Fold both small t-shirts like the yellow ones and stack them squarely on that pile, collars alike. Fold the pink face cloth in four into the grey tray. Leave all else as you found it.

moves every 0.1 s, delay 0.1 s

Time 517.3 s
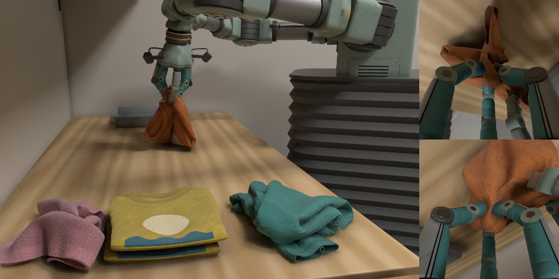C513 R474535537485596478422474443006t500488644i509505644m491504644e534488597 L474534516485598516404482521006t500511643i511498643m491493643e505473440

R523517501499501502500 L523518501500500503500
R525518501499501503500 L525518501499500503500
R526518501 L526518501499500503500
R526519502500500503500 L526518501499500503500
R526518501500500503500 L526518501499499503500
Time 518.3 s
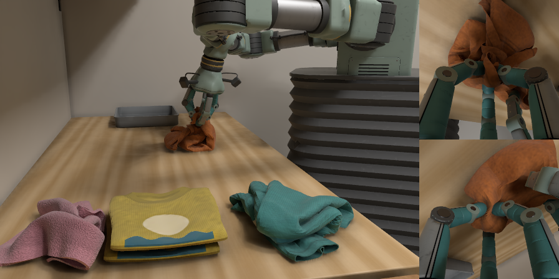C513 R493550537477595477423468444006t500488644i509505644m491504644e539499612 L493550516477596515406474521006t500511643i511498643m491493643e505481438

R520514501500500501500e505516507 L521515500
R518512501500500501500 L519512500499500501500
R517512501 L518511501
R517511501500500501500 L517511501
R516509501 L515510501500500501500
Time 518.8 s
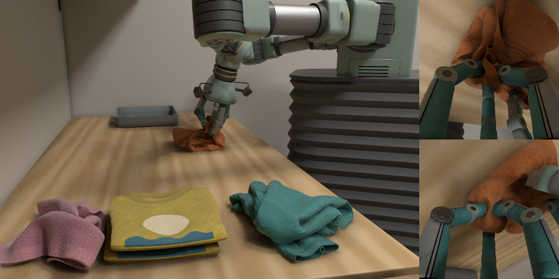C513 R501557537476594477424467444006t500488644i509505644m491504644e542505615 L501557516476596514406473521006t500511643i511498643m491493643e504485440

R515509501 L514509501
R514508500499500501500 L514508500
R510506501 L510505500
L506502500
hold
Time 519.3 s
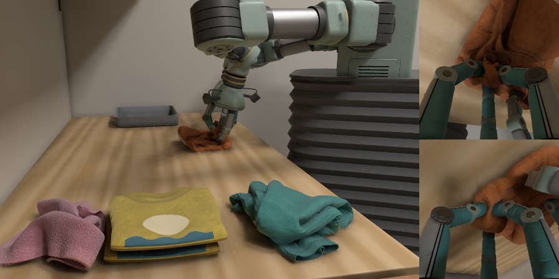C513 R506561537475594476424466445006t500488644i509505644m491504644e543508617 L506560516475596515406472521006t500511643i511498643m491493643e504488441

hold
R501498500
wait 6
R502499501 L502499500
R503499501500500499500t500508496i488493492m512494493 L503500499
R504499502t500506497i490495494m510495495 L505500499500500499500
R505499503t500505498i492495495m509496496 L506500499501500499500m528517477
R506499503500500499500t500503499i495497497m505498498 L507499499t500485491i477510484m521513484
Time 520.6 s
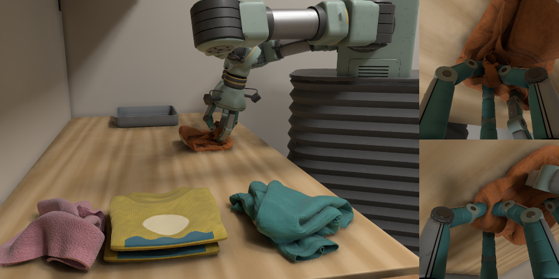C513 R507561537476594476424466445006t500488644i509505644m491504644e544508617 L506561516475596515406473521006t500511643i511498643m491493643e504489441

R507499503t500497501i502501500m497502501 L508499498501500499500t500499500i494500498m504504498
R508499503500499498500t500491502i508505502m491506502 L509499498501500499500t500510503i507492503m492497503
R509499503t500493502 L510499498501500498500t500512504i509490504m489495504
R511498503501499496500t500492501i509505501m491506501 L511499499501500497500t500512503i509490503m490495503
R514498503502500495500i505503501m495503501 L513498499500500494500t500509502i507494502m493496502e501499499
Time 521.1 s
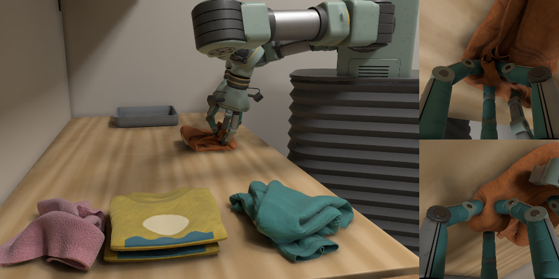C513 R509561538478594476424468444021t500481646i516509646m485509646e544508619 L509561515477596516406474520020t500519645i516492645m484491646e504490439

R517497503503500493500t500497500 L516498498500501493500t500506501i503498500m498499500e501497497
R519497502503500492500t500498500i501501500m498501500 L519497498500501492500t500504501e501497497
R520498503503499492500t500499500 L521498497500501492500t500502500e502503497
R519496503503499492500t500499500i501501500 L520496498500500492500m499499500e501501496
R516496504503499492500m499501500 L516496498500501492500t500499499e502501495
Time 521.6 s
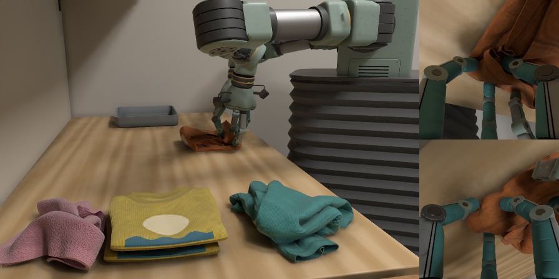C513 R516561539487597479421477443032t500476647i521512647m479512646e543504618 L516561514487598516404483521036t500529648i521487647m479488647e505489438

R512496504503499492500t500498500i501501500m498501500 L512496498500501492500i501500500
R507494504502495495500m499501500 L506494499500499494500
R503493505502491498500t500498500i502501500m498501500 L502493499i502499500m499499500
R500489505502488501500 L499489499499496499500t500499500
R497485507502487502500t500499500i502501500 L496485499499496499500t500500499i502499500m498499500
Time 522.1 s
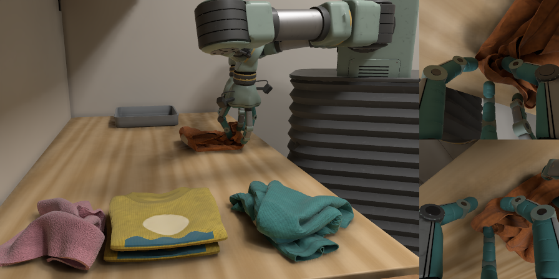C513 R521559540497598482423486438036t500474647i522513647m478513646e542500618 L521559513496599516402493521037t500528647i522487647m478487647e506489436

R496482507501486502500t500499500 L495482499499496499500t500500499
R495480507501486502500t500498500i502501500m498501500 L493480500499496499500t500501500m498499500
R495479507501486502500 L492478500499496499500
R494477507501486503500t500498500m498501500 L491478500499496499500t500502501i502499500m498499500
R493477508501487503500e500490501 L490477499499496500500
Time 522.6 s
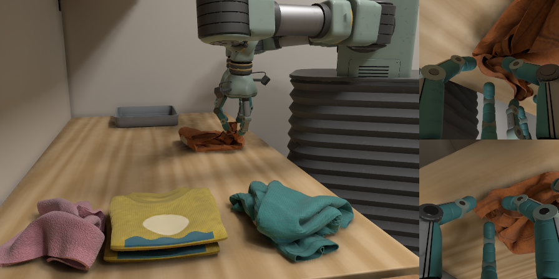C513 R519552543497599484437486424041t500472647i525514647m476514646e542495619 L518552512497599515401495515040t500528646i524486647m476486647e506485435

R493477507501487502500t500498500i502501500m499501500e500492501 L490477499499496500500t500502500i502499500
R493478506502487502500m499501500 L490477499499496500500
R493479505502486502500t500498500i502501500m498501500 L490479499499496499500t500502500i502499500m498499500
R492481504502484503500 L489480499499496499500
R491482504501482503500t500498500i502501500m498501500 L489482499499496499500t500502500i502499500m497499500
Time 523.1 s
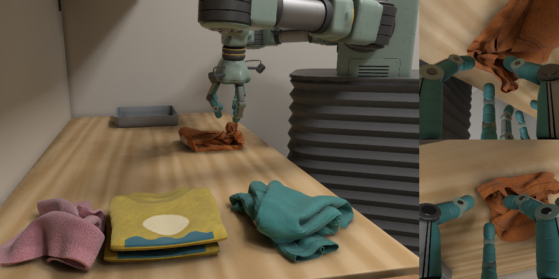C513 R516543546497599486454486413045t500469647i527515647m474515647e542491620 L513543512497599514401495509045t500531647i526485647m474485647e507479434

R490483504502481503500 L489483499499495499500t500502500
R490483504502481502500t500497500i502501500m498501500 L489483499499495499500t500503500i502499500m498499500
R489483503502480502500t500498500m498501500 L488483498499495499500
R488483503502480503500t500497500i502501500m497502500 L487483498499495500500t500502500i503499500m498498500
R487483502502480503500m498501500 L487484498498495500500i502499500
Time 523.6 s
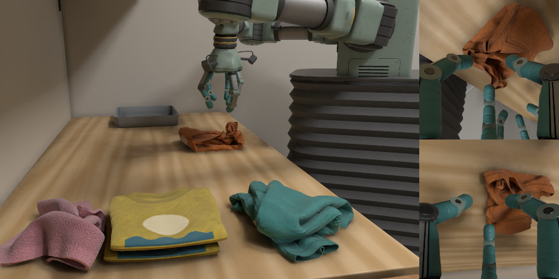C513 R510536547498599487482487402051t500466647i529517647m471517647e541486618 L507536511498599512400497502051t500534647i529483647m471483647e508474434

R486484503502481503500t500498500i503502500m498501500 L486484498498495500500t500502500i503498500m498498500
R485484503502481503500 L486484498498495499500t500502500
R484485503502481503500t500498500i503501500m498501500e495502489 L486485498499495499500t500503500m498499500
R484485501502480503500e495502488 L485485498499495499500i501499500e500494502
R484486501502481503500 L485486498499495500500e501490502
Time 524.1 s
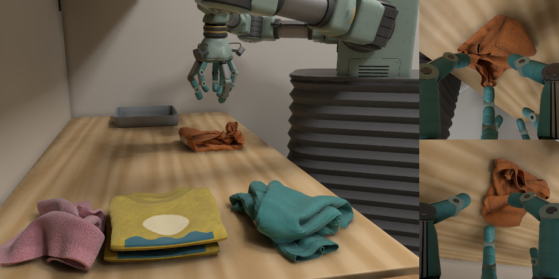C513 R504530549497599490508490401057t500463647i532519647m469518647e540485615 L502530510498600510400498495057t500537647i532481647m469481647e508471434

R489491501501487502500 L490490498e501494502
hold
R500497501
L501498501499500500500
hold
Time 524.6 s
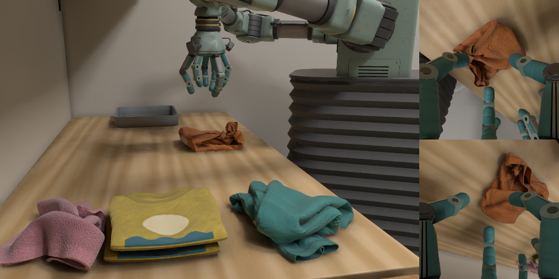C513 R500527549497599491526492404059t500462647i533519647m468519647e538485612 L497527509498600509400499491059t500538647i533481647m468481647e509469434

hold
L501499500500500500500
L501499501
R502498502 L501499502 B500500501
R502498504 L501498504500501500500 B500500503
R502498506500501500500 L501498506 B500500506
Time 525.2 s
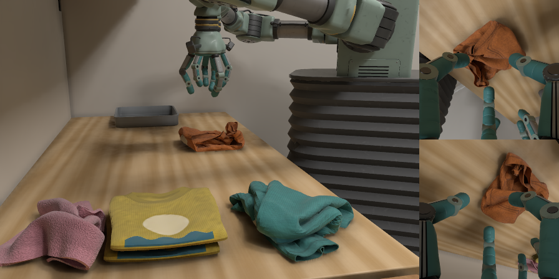C513 R500527549496599491526492404059t500462647i533519647m468519647e538485612 L497527509498600508400499491059t500538647i533481647m468481647e509468435

R503499508500502500500 L501498508500502500500 B500500508
R503499509500503500500 L500499509500502500500 B500500509
R504499511500503500500 L500499511500503500500 B500500511
R504499513500503500500 L500499513500503500500 B500500513
R505499515500503500500 L500499515500504500500 B500500515
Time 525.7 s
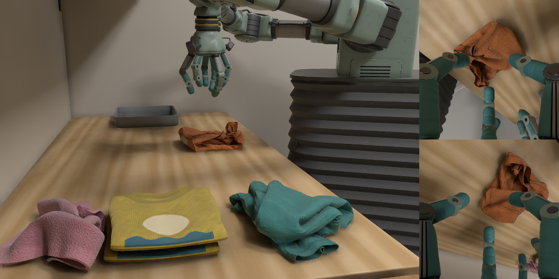C513 R500527548497599491526492404059t500462647i533519647m468519647e537484613 L497527509498600508400499491059t500538647i533481647m468481647e510468435

R505499516500504500500 L500499517500504500500 B500500516
R505498518500504500500 L499499519500504500500 B500500518
R505498519500505500500 L499498520500504500500 B500500519
R506498520500505500500 L499498521500505501500 B500500520
R506499521500505501500 L499498522500505501500 B500500521
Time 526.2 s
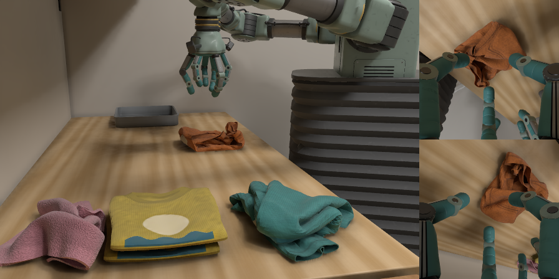C513 R500527548497599491526492404059t500462647i533519647m468519647e534484614 L497527508498600508400499491059t500538647i533481647m468481647e513468435

R506499523500505501500 L498499523500506501500 B500500522
R506499524500506500500 L498499524500506500500 B500500523
R506499525500506500500 L498499524500506500500 B500500524
R507498525500506500500e509504520 L499498525500506500500 B500500525
R507499525500506500500e510504521 L499498526500506500500 B500500526
